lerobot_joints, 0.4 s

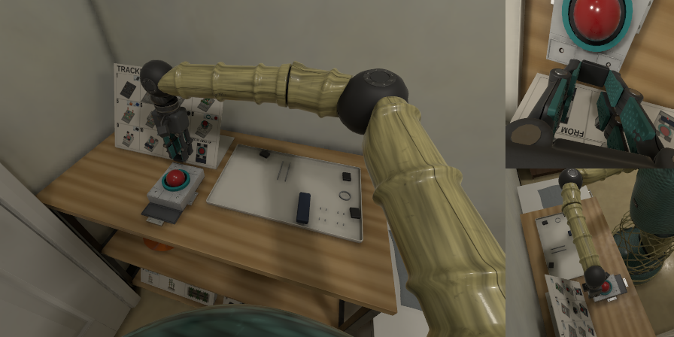R joints 101 -13 85 78 102 86 -90, 603 404 898, 0 -1 -100, 1 100 -1, 33. Torso joints 523. Base. Camera 128 24 1375, 68 20 -70, 29 -96 0
{"j1.pos": 100.9, "j2.pos": -12.7, "j3.pos": 85.1, "j4.pos": 77.6, "j5.pos": 101.9, "j6.pos": 85.9, "j7.pos": -90.2, "grip.pos": 29, "t1.pos": 523.1, "forward.pos": 0.0, "left.pos": 0.0, "turn_left.pos": 0.0}

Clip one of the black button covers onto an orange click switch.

{"j1.pos": 99.5, "j2.pos": -15.1, "j3.pos": 84.0, "j4.pos": 75.3, "j5.pos": 100.8, "j6.pos": 84.5, "j7.pos": -90.1, "grip.pos": 22, "t1.pos": 523.2, "forward.pos": 0.2, "left.pos": 0.0, "turn_left.pos": 0.0}
